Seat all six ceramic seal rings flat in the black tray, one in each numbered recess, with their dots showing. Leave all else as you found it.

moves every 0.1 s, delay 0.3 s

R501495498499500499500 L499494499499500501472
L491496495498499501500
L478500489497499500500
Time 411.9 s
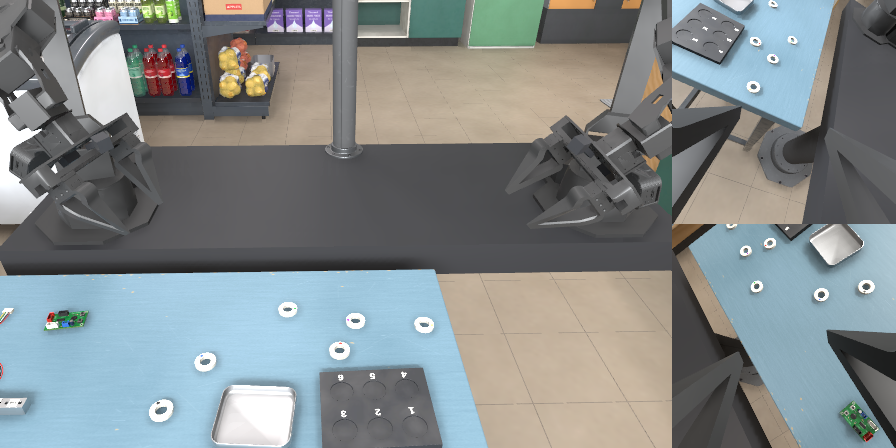C533 R442587378555583487465508407066 L560587384428569504488481597066

L463506482496498497500
L450511477495498494500
L443515474494497491500
L440517471493496490500
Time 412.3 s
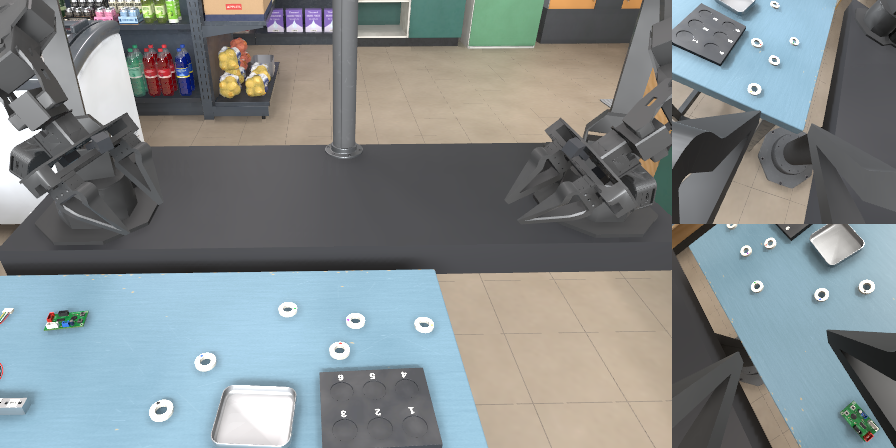C533 R442587378555583487465509407066 L554590381429571503486482597038

L438518471493496488500
L438519471492496487500
L437520472492496487500
L438520473492497487500
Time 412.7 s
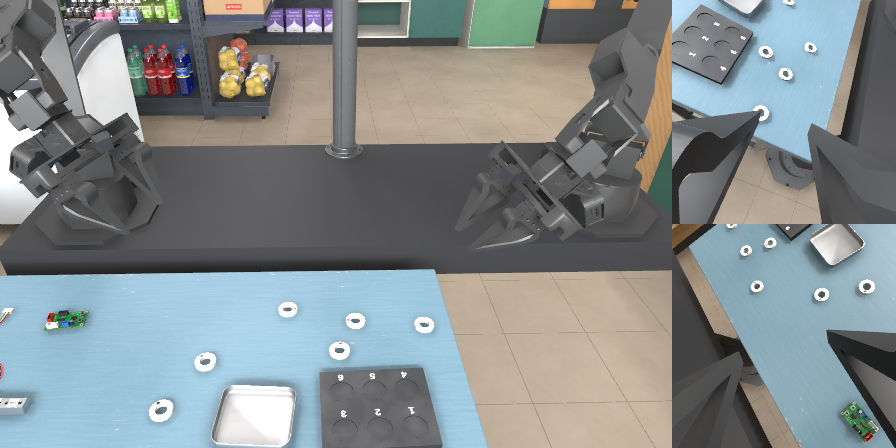C533 R442587378555583487465509407066 L535598373440580497479488597038

L440518473492497489500
L443516475493498490500
L449514478494498493500
L456512481496499495500
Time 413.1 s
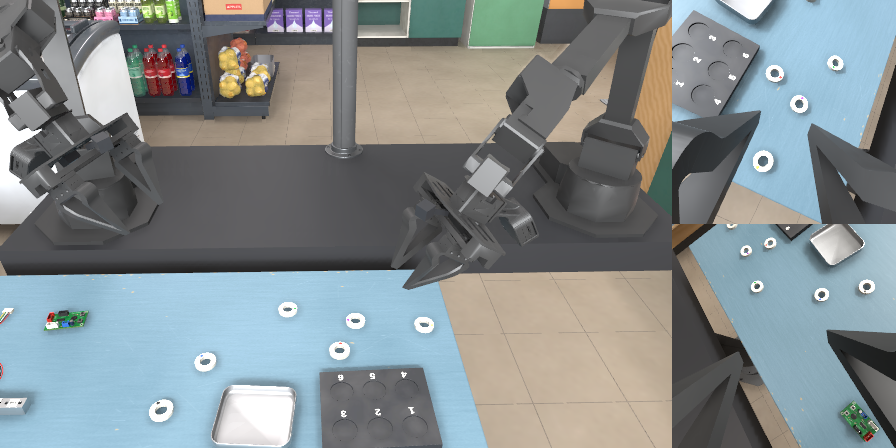C533 R442587378555583487465509407066 L518606366451587490473496596038

L467509485
L479506489497500500500
L489501492
hold
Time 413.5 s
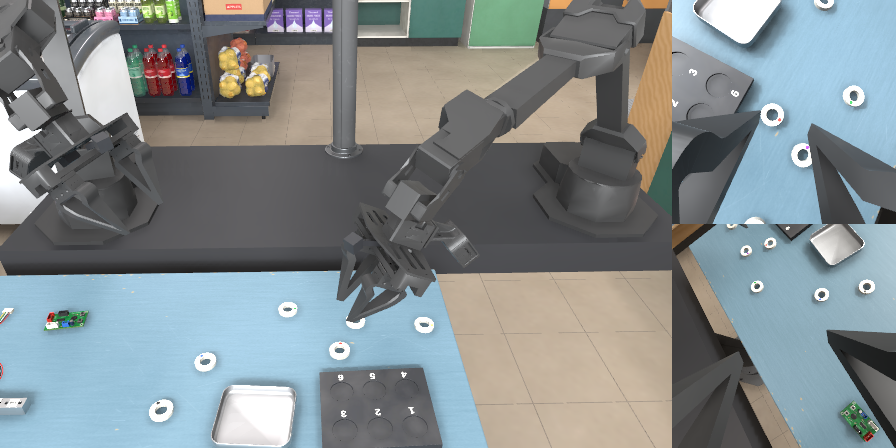C533 R442587378555583487465509407066 L504613360459590487472501596038

hold
hold
L496490497
L498497496499499502500
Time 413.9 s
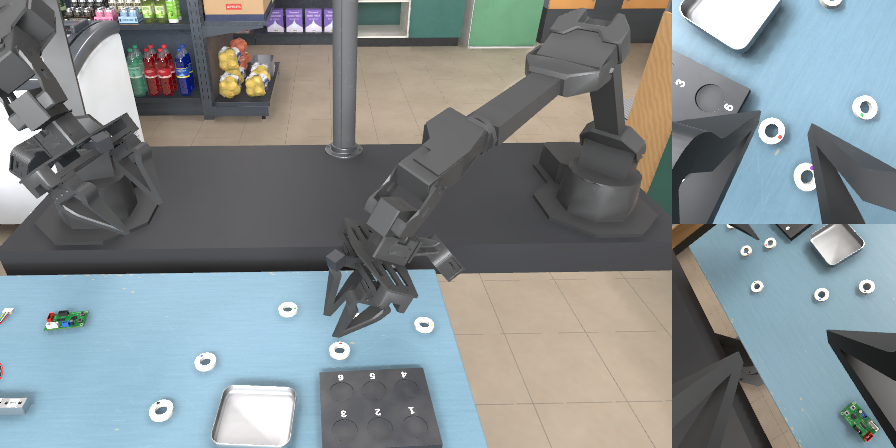C533 R442586378555583487465509407066 L502616359460591486472502596038

L501505495500499501500
L504512495501498500500
L505514495501498499500
L505513495
L503510496500499499500
L501506497500499500500
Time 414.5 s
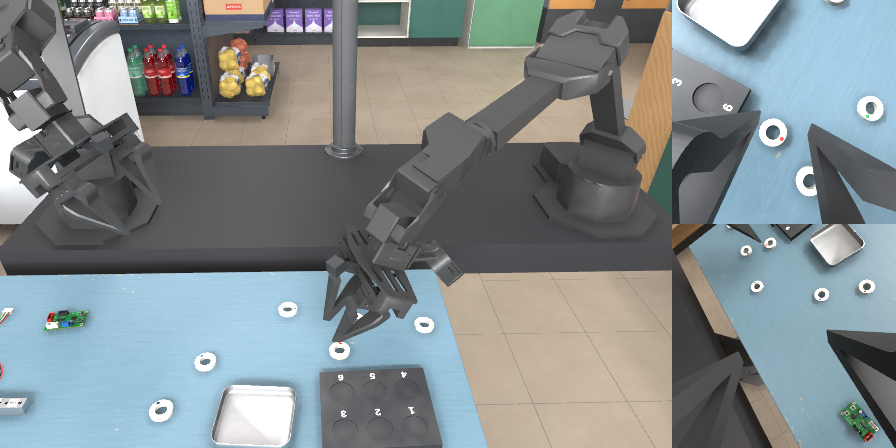C533 R442586378555583487465509407066 L503619359460591487471501596038

L500503497
hold
hold
hold
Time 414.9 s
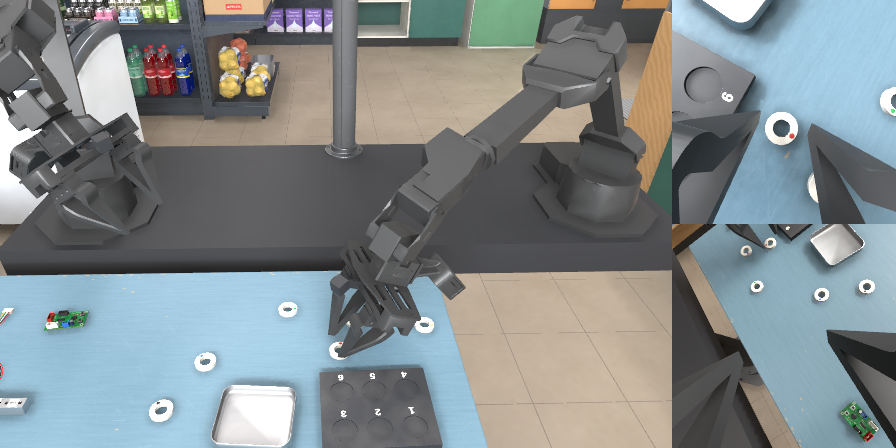C533 R442586378555583487465509407066 L504624358462592487470501595038

hold
L498494497
L497494496
L496492496498500502500
L495490495
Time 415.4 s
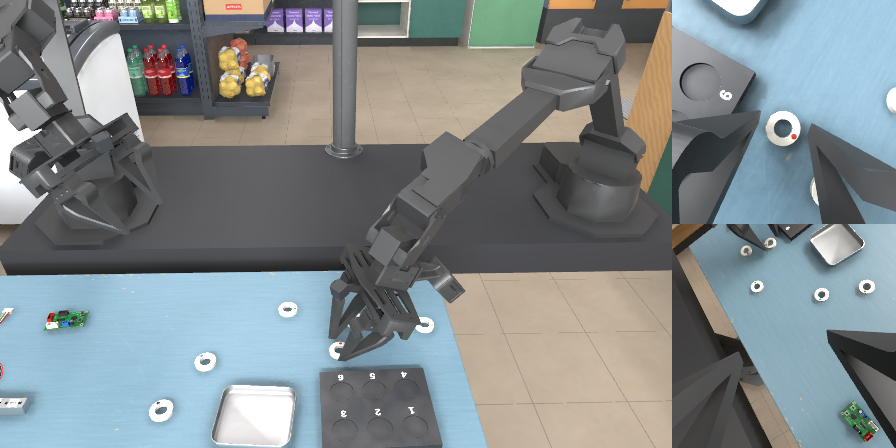C533 R442586378555583487465509407066 L504625358462592487470501595038

hold
R501495498
L495489496
hold
L496489496498500502480
L496490497
hold
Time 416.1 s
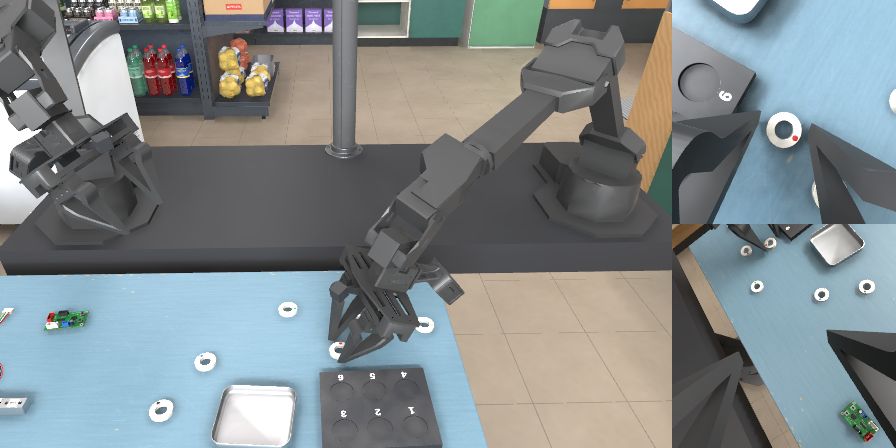C533 R442586378555583487465509407066 L504625358463592487470501595038

hold
L496487497
L497471495497499503500
L500455491497498504490
L511444479497495503500
L524439465497491501500
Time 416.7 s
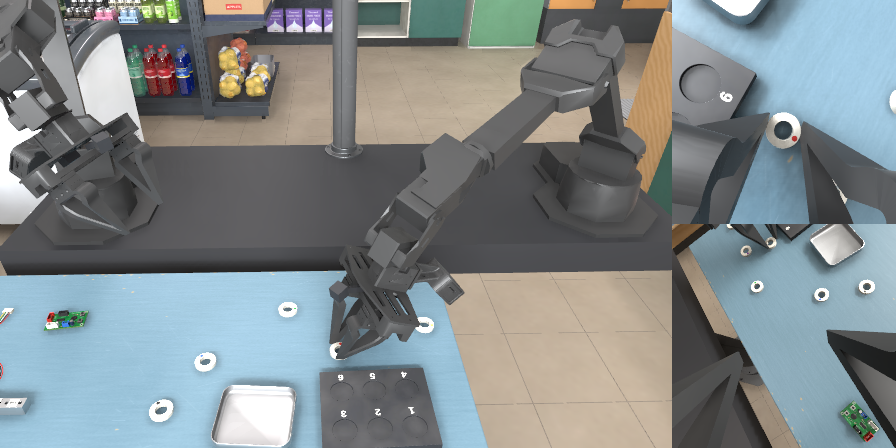C533 R442586378555583487465509407066 L504625358463592487470501595025

L537454453499487498500
L545474447501484495500
L545485446501484494500
L541496449501486494500
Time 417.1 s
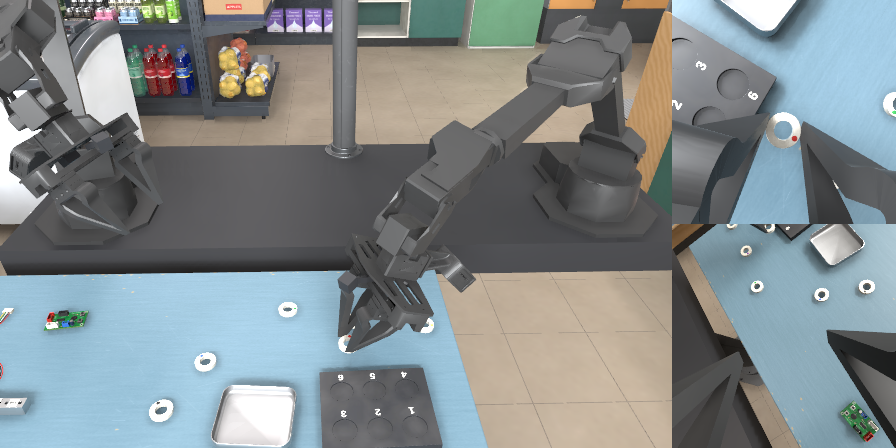C533 R442586378555583487465509407066 L510617351467593486463500593025

L530500457501490496500
L519500467500493498500
L508502478
L500500488
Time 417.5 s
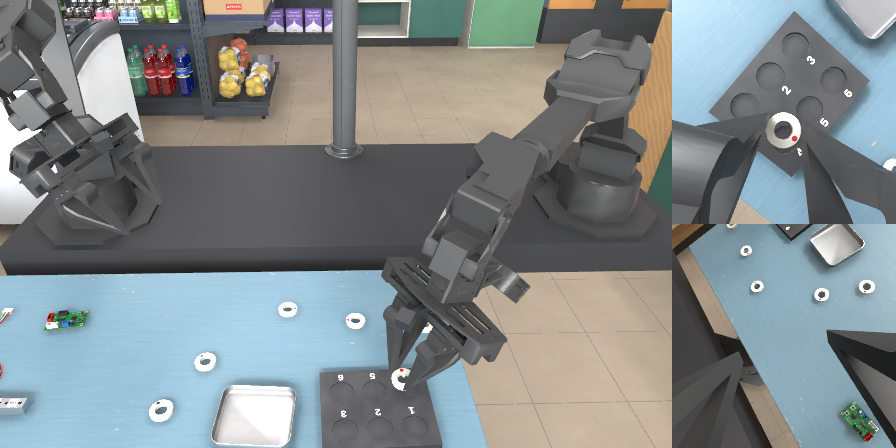C533 R442586378555583487465509407066 L525617334477596485448501585025

L496498494
hold
hold
hold
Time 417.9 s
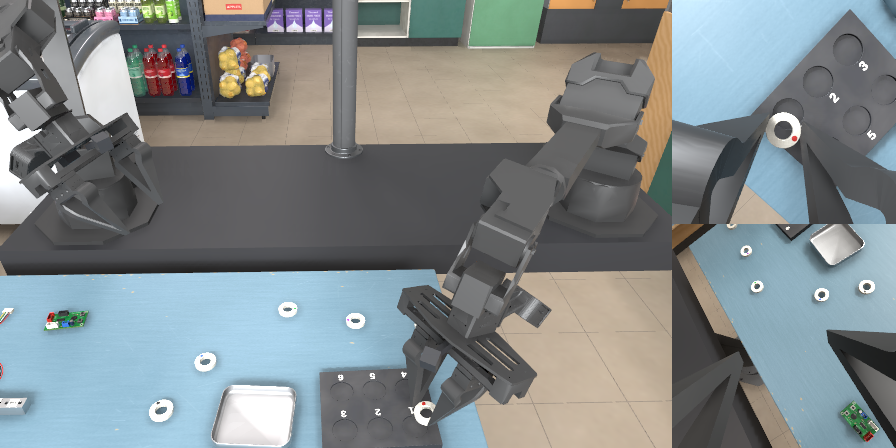C533 R442586378555583487465509407066 L527620330478596485446501584025

L494495498
L491499498497500502500
L489499497
L488494496496501503500
L490491496
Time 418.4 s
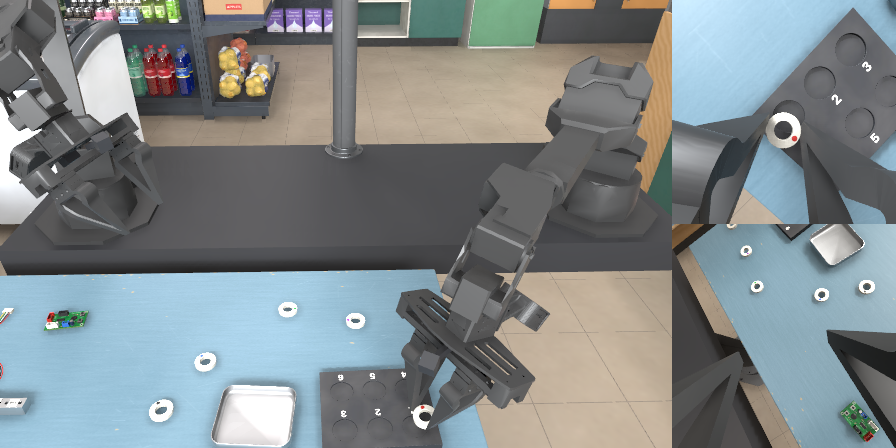C533 R442586378555583487465509407066 L527621330479597485446501584025

L492490496
L493491496498500502500
L493491496
hold
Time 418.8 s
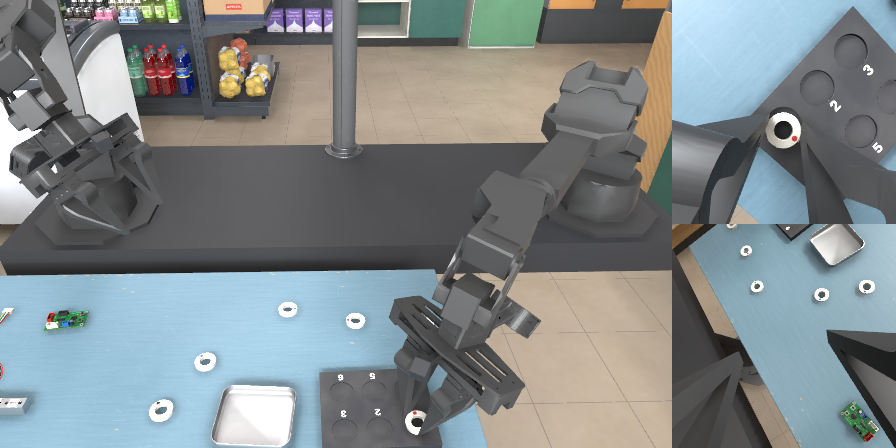C533 R442586378555583487465509407066 L524623330478596484446501584025

hold
hold
L498485497498500502500
hold
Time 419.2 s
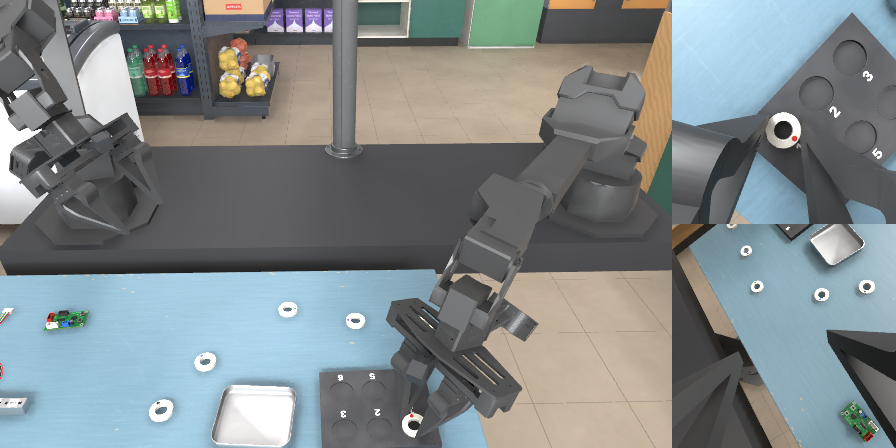C533 R442586378555583487465509407066 L524623329477596484446501584025

hold
hold
L497485497497500502513
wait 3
L497480497
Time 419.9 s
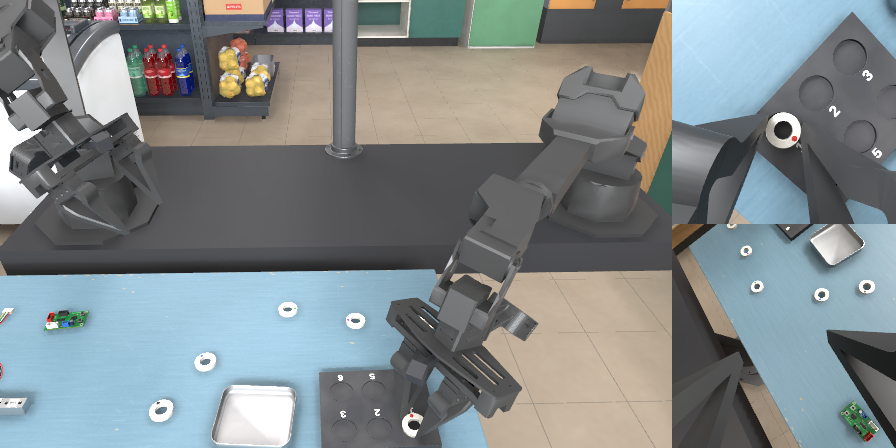C533 R442586378555583487465509407066 L524623329478596484446501584038

L498468498497501504500
L497458501496502505500
L494454504495503506500
L492454509494504507500
L488460516494505508500
L485466526494507509500
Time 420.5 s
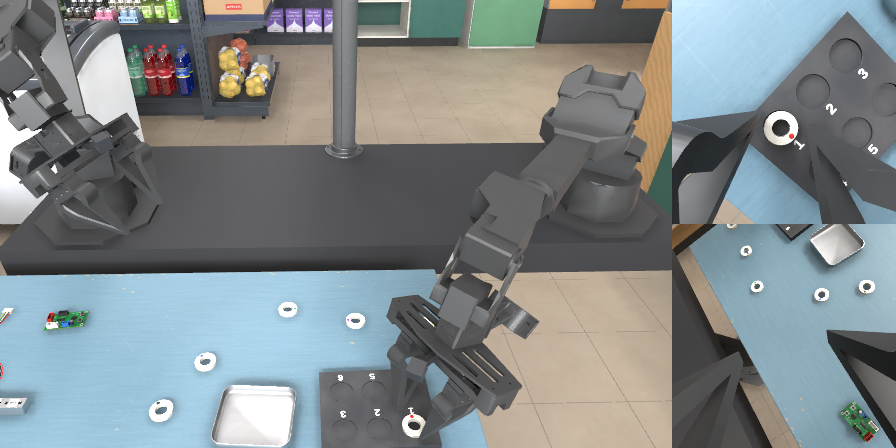C533 R442586378555583487465509407066 L524619331476596484447501585038

L481469540494510511500
L478472551494514513500
L475476560493517516500
L472482564493518517500
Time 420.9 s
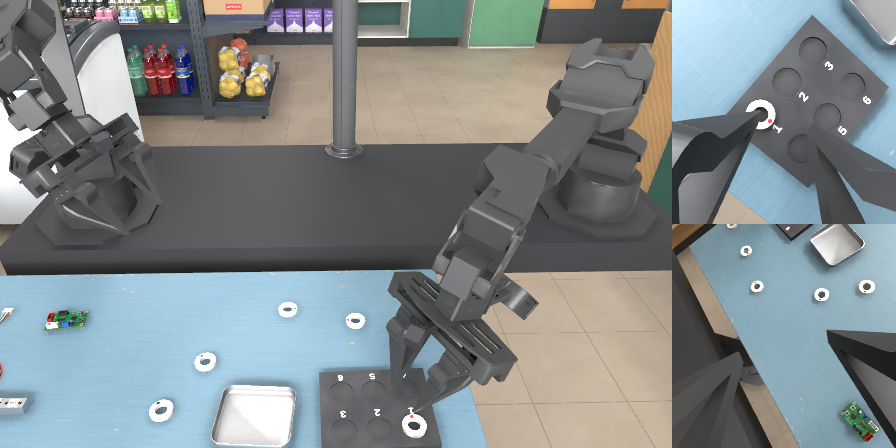C533 R442586378555583487465509407066 L521616338470594484453500588038

L471487564493517517500
L473492558494514516500
L478496547495510513500
L485503533497506510500
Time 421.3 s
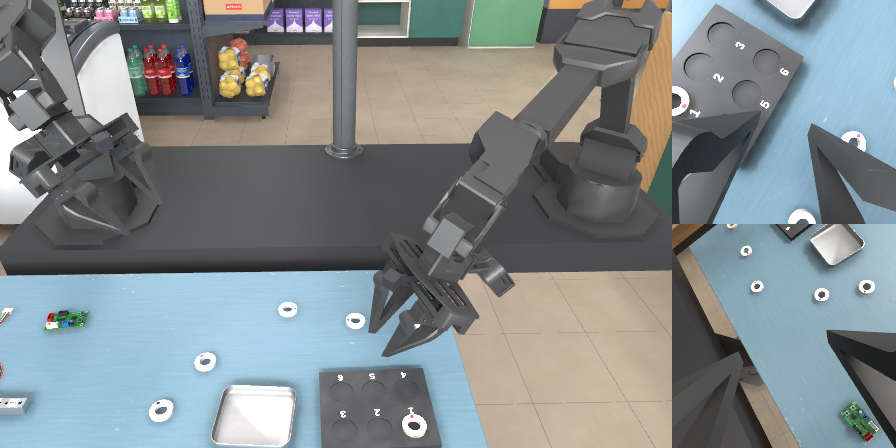C533 R442586378555583487465509407066 L514617358454588488473499596038

L493509518499502506500
L497510507500500503500
L499506501
hold
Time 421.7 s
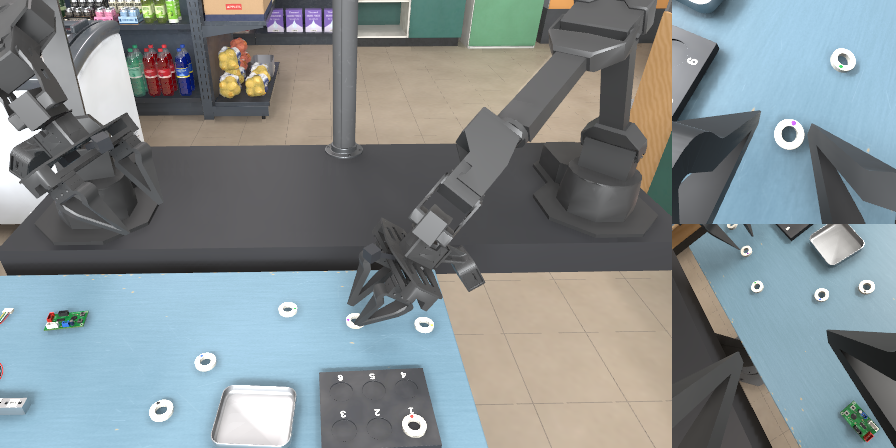C533 R442586378555583487465509407066 L509623372445583491483499599038

hold
hold
L499497499499500501480
hold
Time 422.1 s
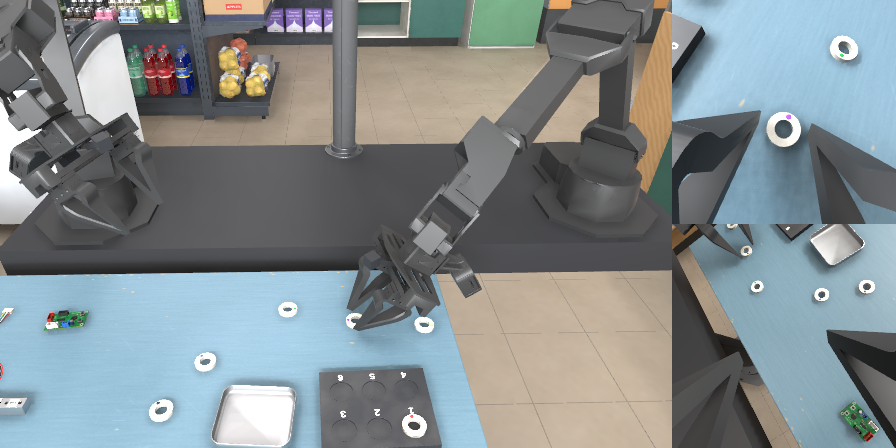C533 R442586378555583487465509407066 L509625372445583491482498598038

hold
hold
L499489498
L498471494498499503490
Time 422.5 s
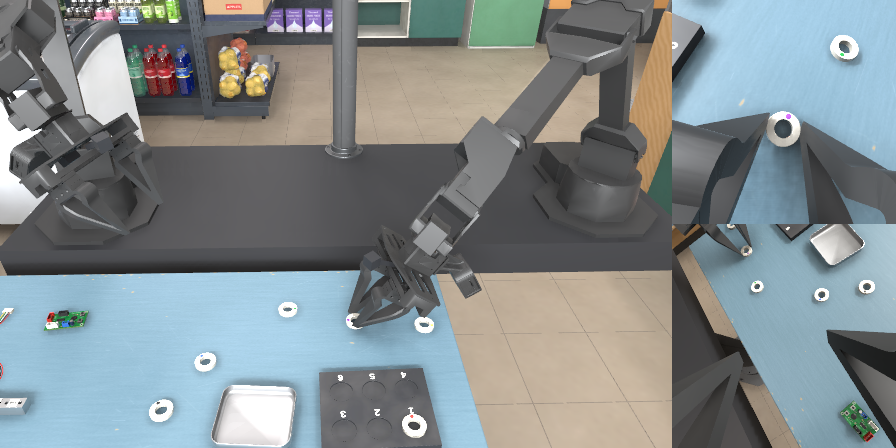C533 R442586378555583487465509407066 L509625372444583491482499598025

L499459484497497502500
L503458468498493500500
L506461450498488498500
L511469437498484496500
L514481430499482494500
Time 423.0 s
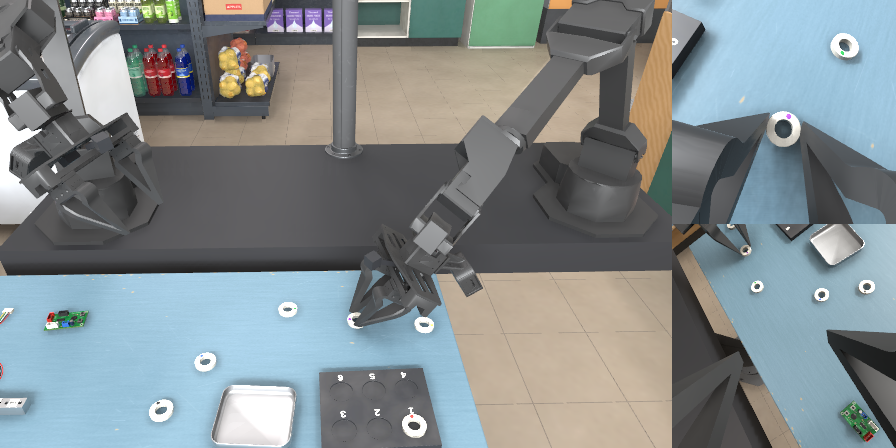C533 R442586378555583487465509407066 L509623371446584492481497598025

L514489429500481493500
L511491432499482493500
L508494439499486495500
L505497450498490496500
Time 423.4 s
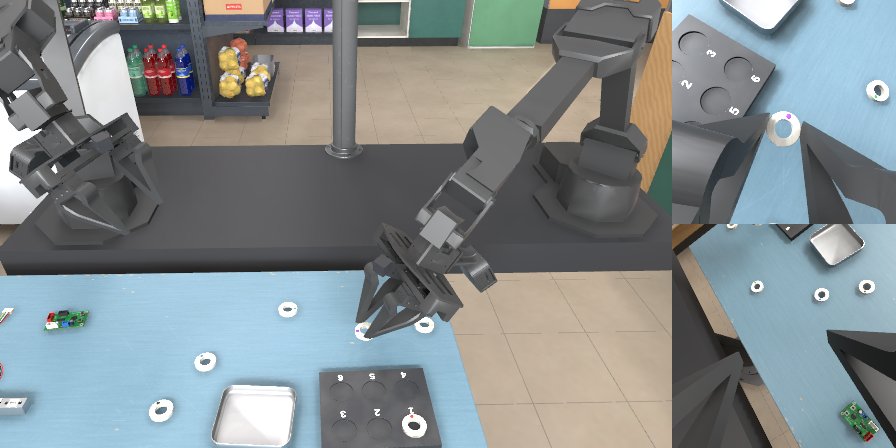C533 R442586378555583487465509407066 L513616353453587483463498593025

L502499463498494498500
L500499475
L497498484498498501500
L495496490
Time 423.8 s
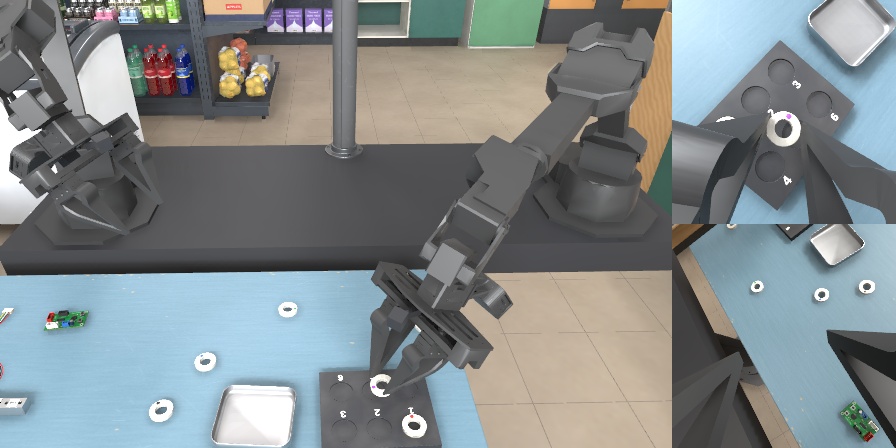C533 R442586378555583487465509407066 L516618335463590477449500586025

hold
hold
hold
hold
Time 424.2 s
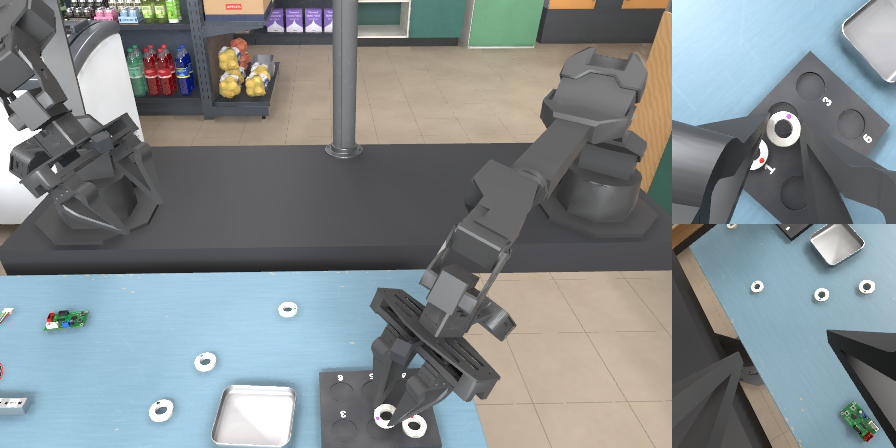C533 R442586378555583487465509407066 L516621330464590477447501585025

L496492497
L494494496499500501500
L493495496
L493494496
hold
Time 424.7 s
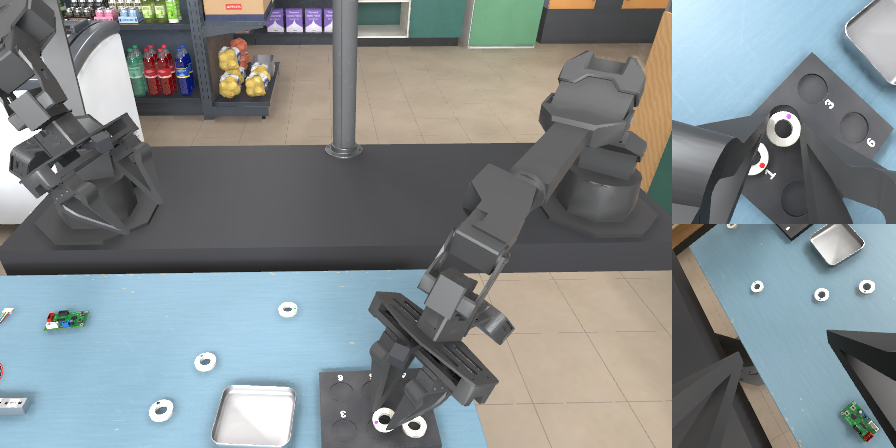C533 R442586378555583487465509407066 L515622330464591477446501584025

L494490497
L494490497
L494490497
hold
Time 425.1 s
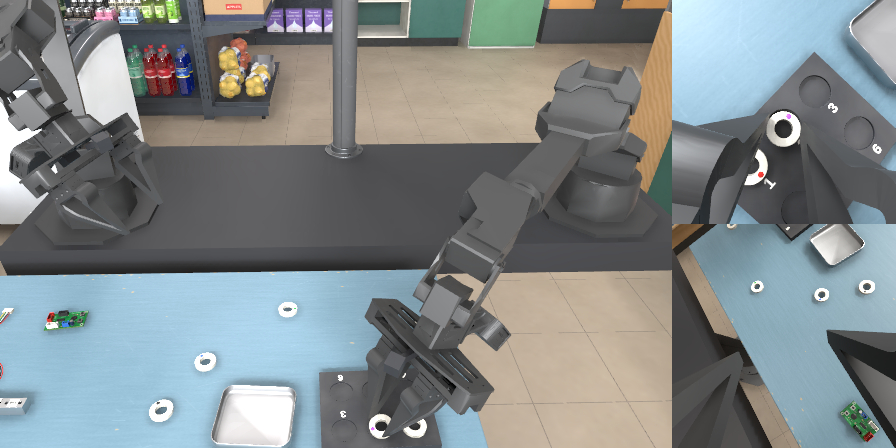C533 R442586378555583487465509407066 L515623329465591477447500585025

hold
hold
L497484497498500502500
hold
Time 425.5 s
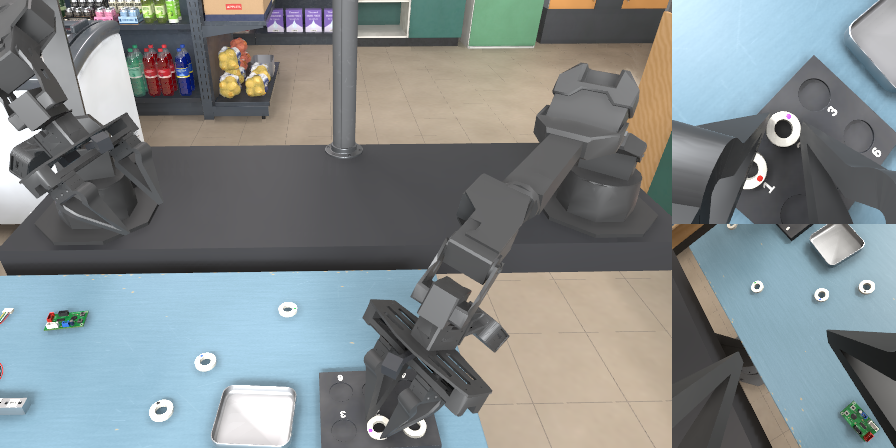C533 R442586378555583487465509407066 L514623329465591477447500585025

hold
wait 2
L497485497497500502513
hold
hold
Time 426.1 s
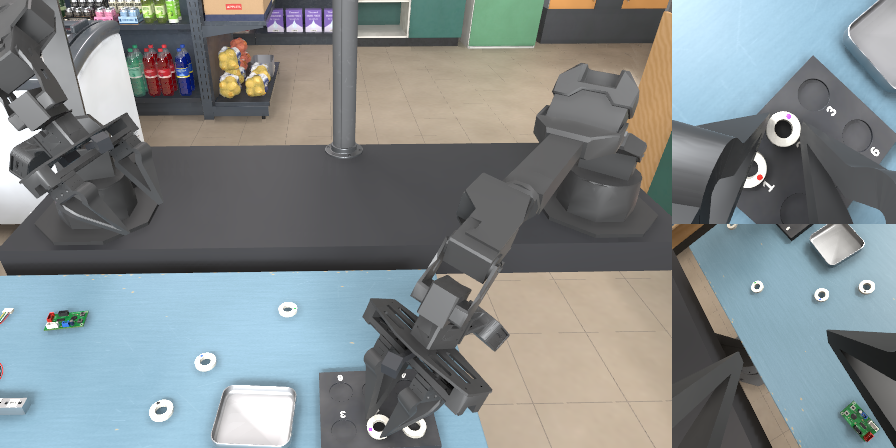C533 R442586378555583487465509407066 L514623329465591477447500585025

L497485497
L497482497
L497469497496501503500
L498456498495501504500
L500453503496502504500
L503453510496503504500
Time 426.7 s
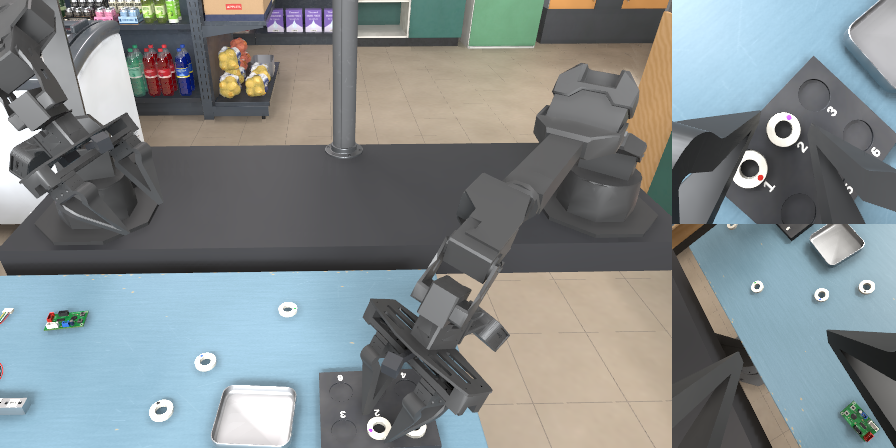C533 R442586378555583487465509407066 L514623329465591477447501585038

L506460518497504503500
L509468526498505502500
L513470537498507501500
L517471548498510501500
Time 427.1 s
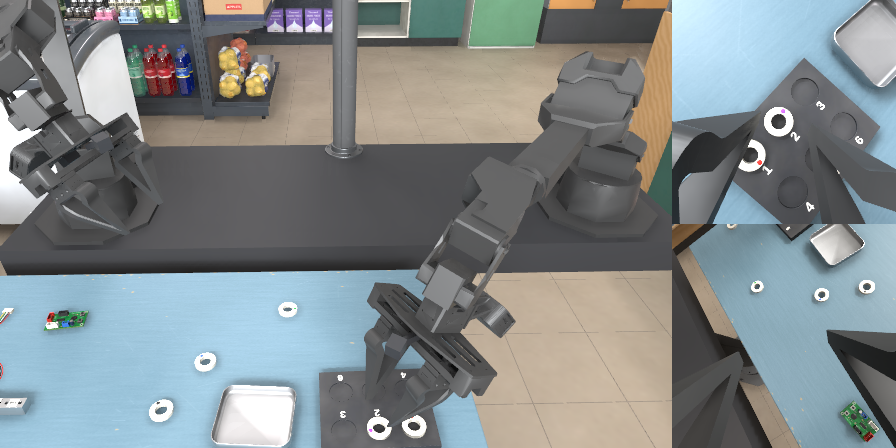C533 R442586378555583487465509407066 L517617333464591478450501586038

L521473557498512501500
L523478560499513500500
L523485559499512500500
L521494555499511500500
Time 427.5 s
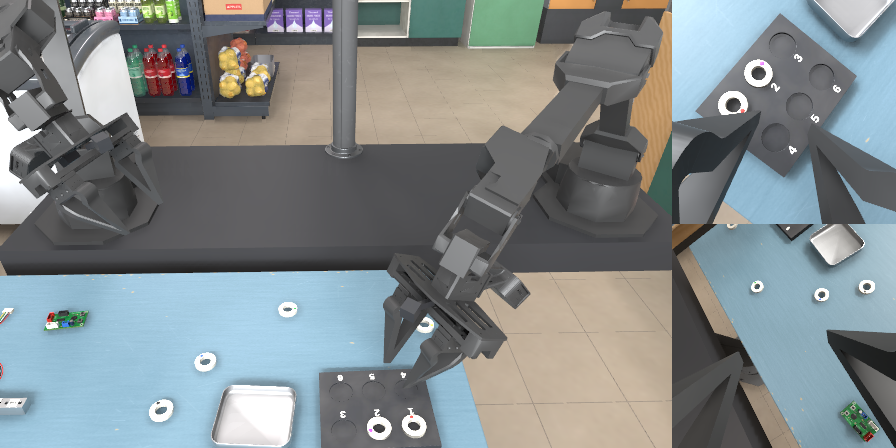C533 R442586378555583487465509407066 L523616346465592483458500591038

L516502545499508501500
L510508532499506502500
L505513518500503501500
L502514508500501501500
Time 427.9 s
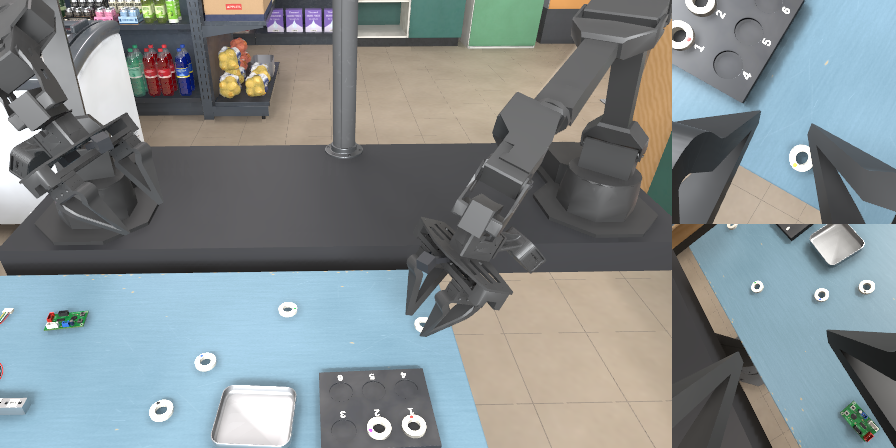C533 R442586378555583487465509407066 L531619366466593490471499596038

L499508503
hold
L498501501
hold
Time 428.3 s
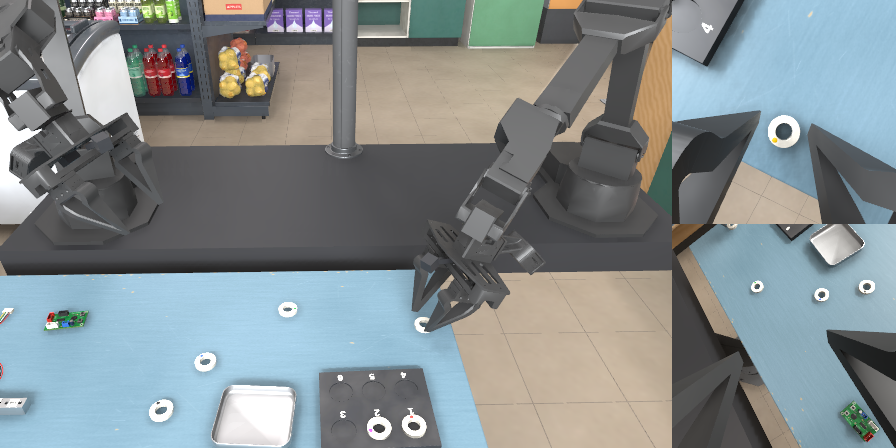C533 R442586378555583487465509407066 L532624369466594492473499596038

hold
L498497499
L498496499
hold
L498495498
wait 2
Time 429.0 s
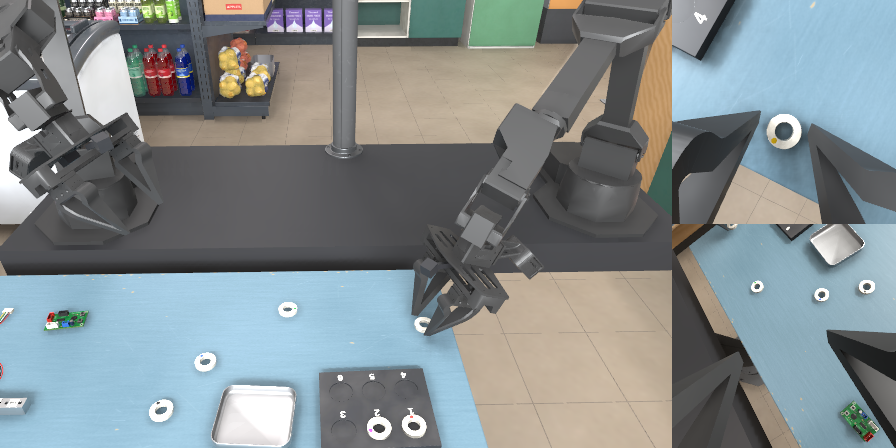C533 R442586378555583487465509407066 L532625370466594492473499596038

L498495498499500501480
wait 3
L497492498
L496479497498500502500
L494467493497499502490
L492461479498496500500
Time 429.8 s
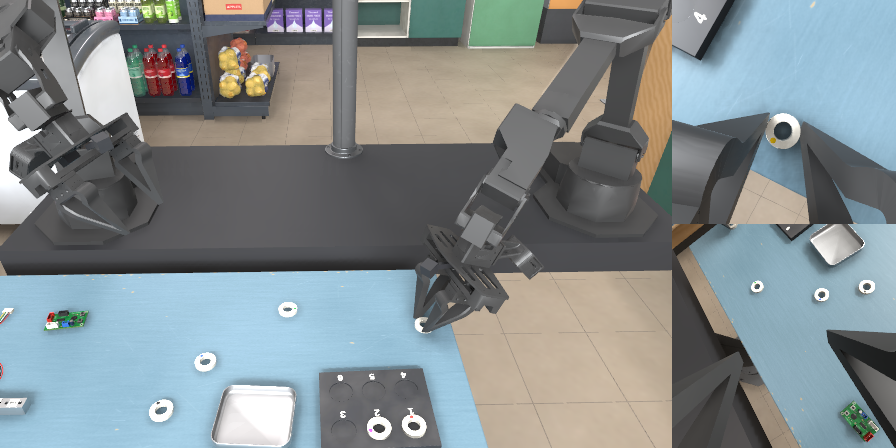C533 R442586378555583487465509407066 L532625370466594492473499596025

L490459463498493497500
L489467448499490494500
L491484441501489492500
L491493443501490492500
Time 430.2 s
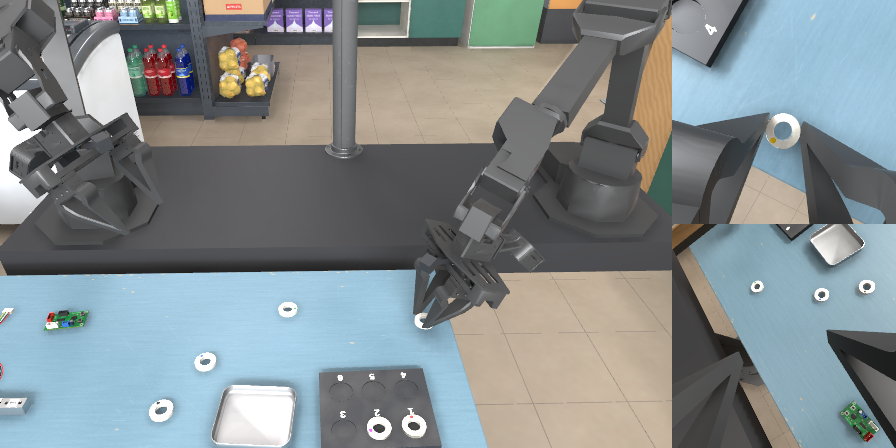C533 R442586378555583487465509407066 L531618366468594491469499595025

L491497451500492494500
L490499463500494496500
L489500475499496498500
L489500485
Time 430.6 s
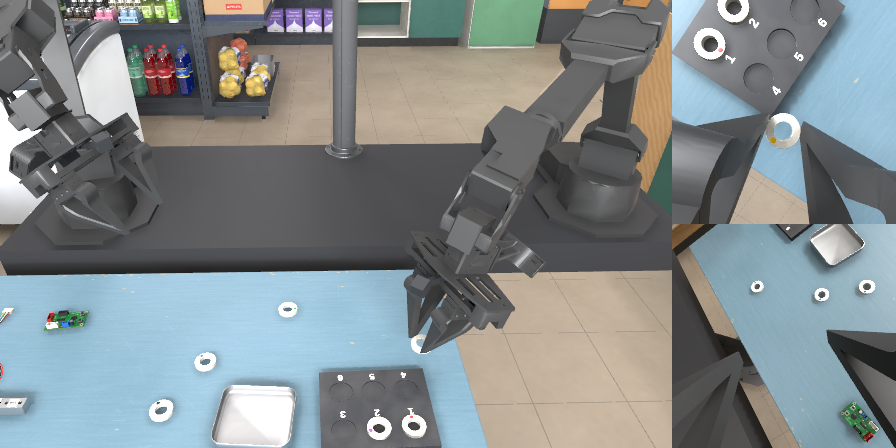C533 R442586378555583487465509407066 L528617347479597491457500590025

L490499491
hold
hold
hold
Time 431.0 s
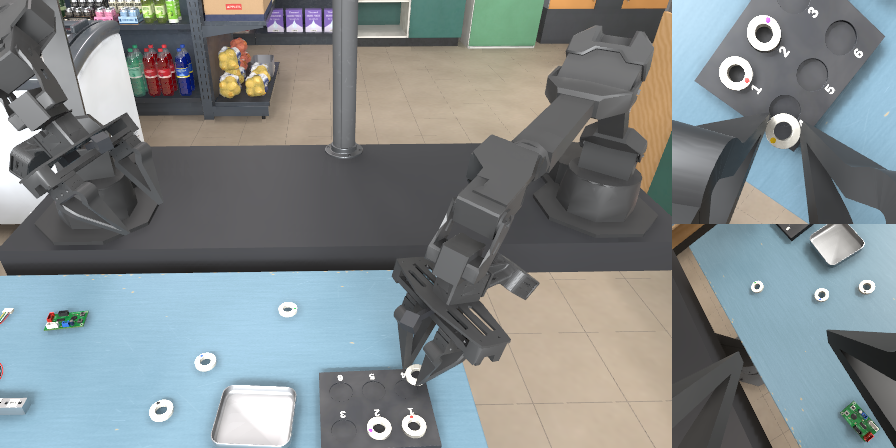C533 R442586378555583487465509407066 L525620343482598491455500589025

hold
L494494496
L493497495497500502500
L492498496
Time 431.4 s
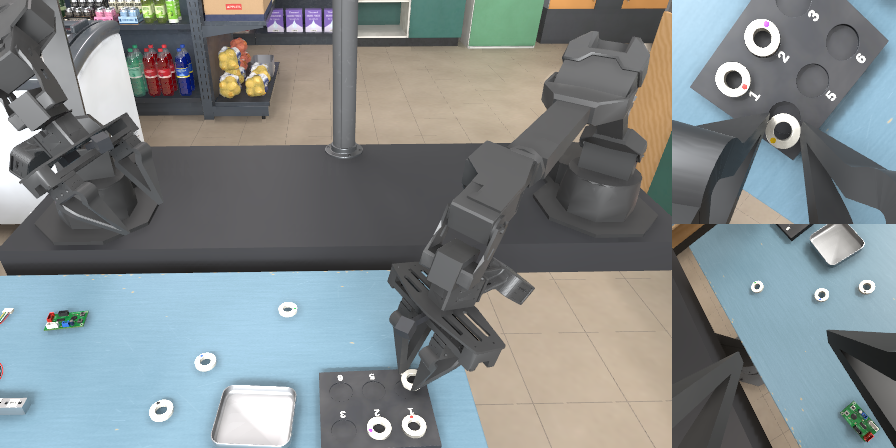C533 R442586378555583487465509407066 L525620343482598491455500589025

L492496496
L493495498
L493493497
L493492497499500502500
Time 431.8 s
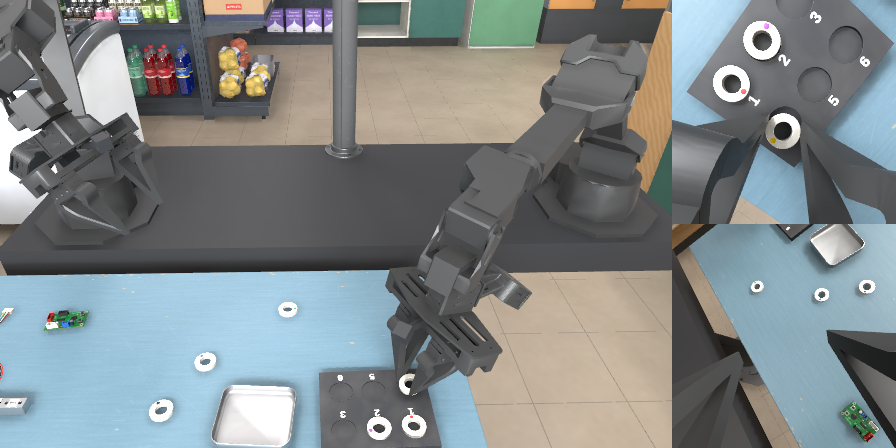C533 R442586378555583487465509407066 L524622342482598490455501589025

L493492497
L494492498499500501500
hold
hold
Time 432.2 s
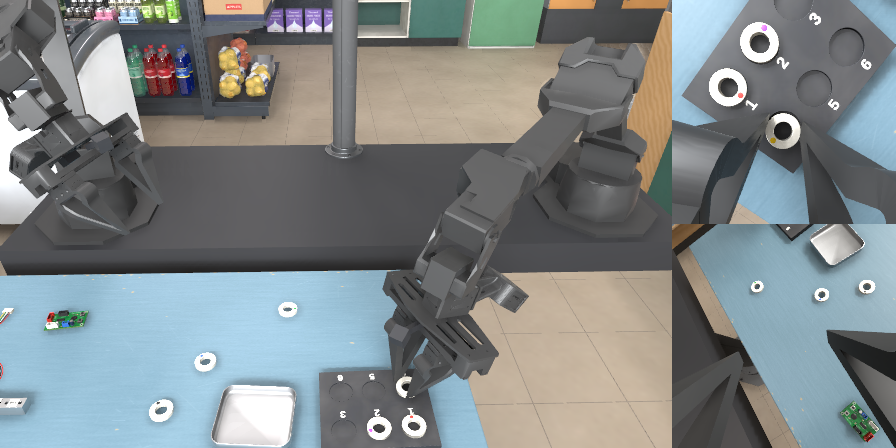C533 R442586378555583487465509407066 L523623342482598490455501589025

L497486497498500502500
hold
hold
hold
R501495498498500499472 L497486497498500502513
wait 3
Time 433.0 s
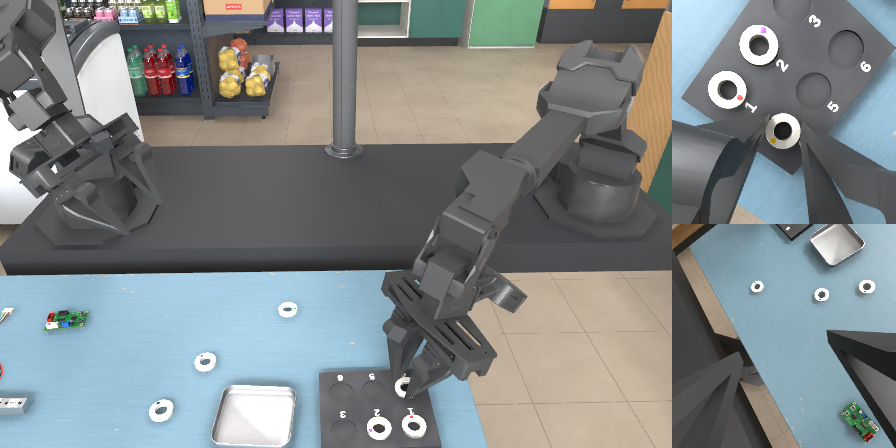C533 R442586378555583487465509407061 L523623342482598490455501589025

hold
hold
L497485497
R510501498 L498474498497500503500
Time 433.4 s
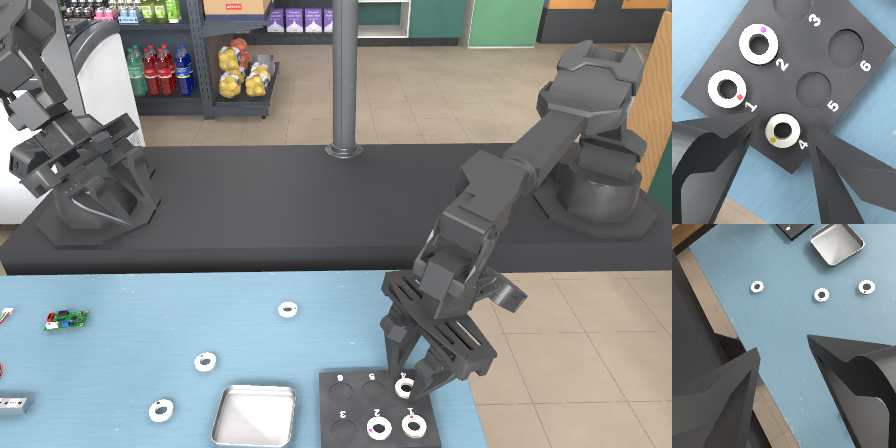C533 R442586378555583487465509407038 L523623342482598491455500589038

R522509498 L499459499495500504500
R538518498498498500500 L506451505
R550525498497497500500 L516446513496500504500
R556527498497495501500 L527448524
R558527498496495501500 L537452532
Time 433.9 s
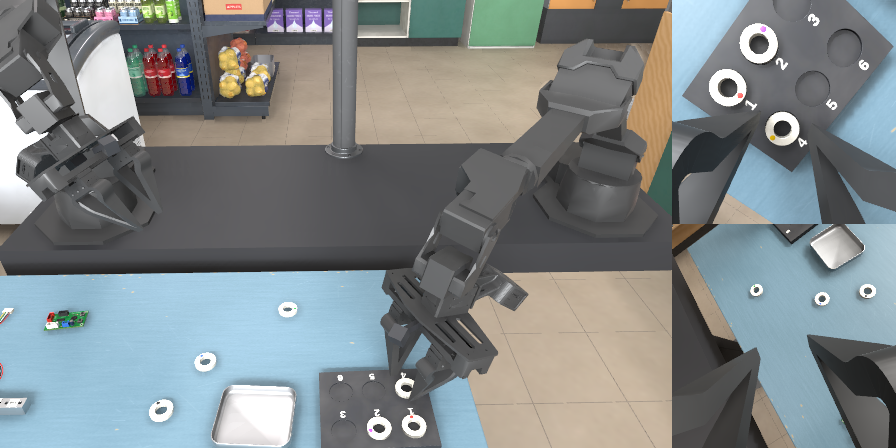C533 R449590377555583487466507406038 L525618343482598490455501589038

R559526496496495501500 L543454537
R558527495496495501500 L546456539497500503500
R557528495496495501500 L548462540
R555528496496495501500 L550468540498499502500
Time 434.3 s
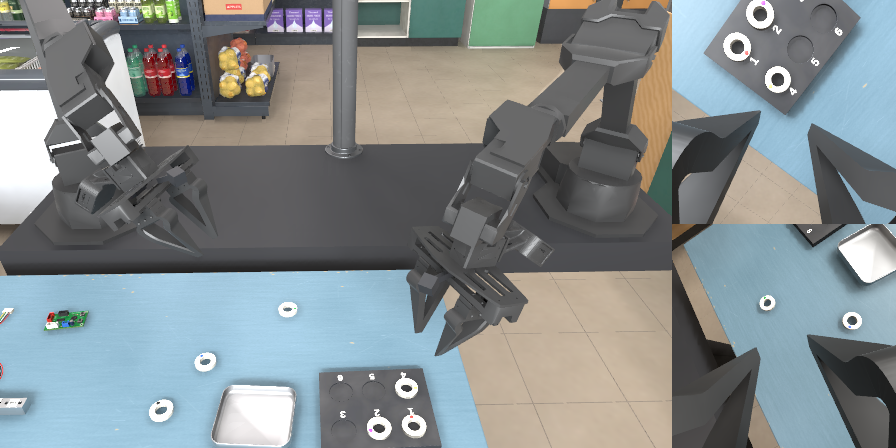C533 R465600378554584488470505405038 L535610353482598490455501589038

R548524496 L551472540
R540520497 L552473541
R528515496 L552474544498500502500
R517511495 L552475547499500502500
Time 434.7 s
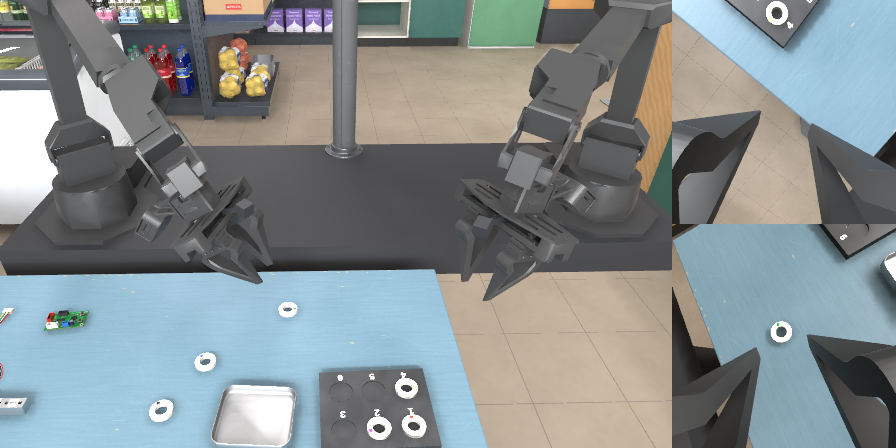C533 R481611378552585489476503403038 L551602366482598490455500589038

R510505495498500498500 L550478545
L548480542500499501500
L541484535
L533486529
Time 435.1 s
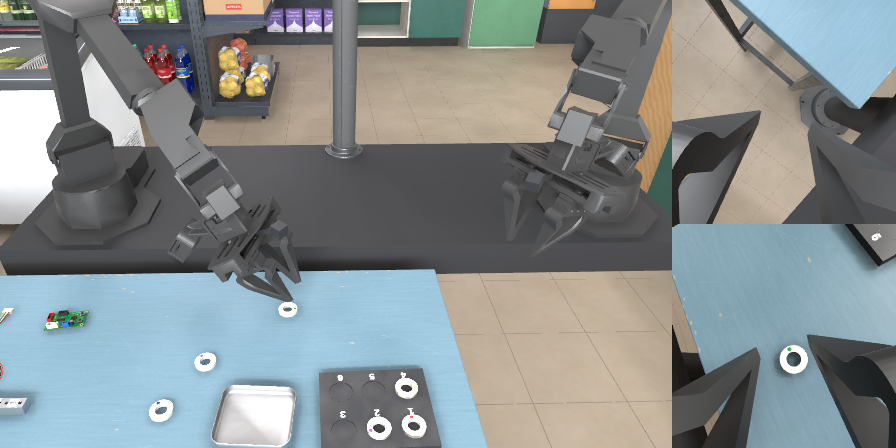C533 R487618378552585489476502403038 L569596382481598490455500589038

L521489519
L511492511
hold
hold
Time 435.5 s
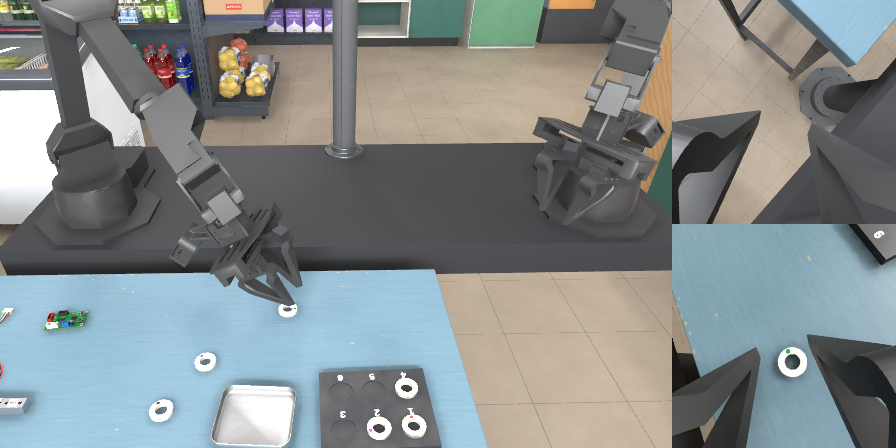C533 R487618378552585489476502403038 L579593391482598491454500589038

R501500497499500499500
R498507498500500500500
R496512498
R494513498501500501500
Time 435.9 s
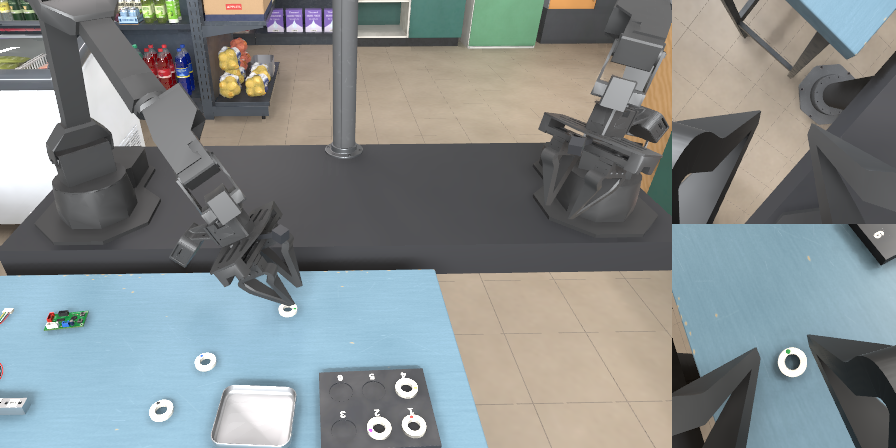C533 R487618378552585489477502403038 L580593392482598491454499589038

R494510497
R496506497
R497502497
hold
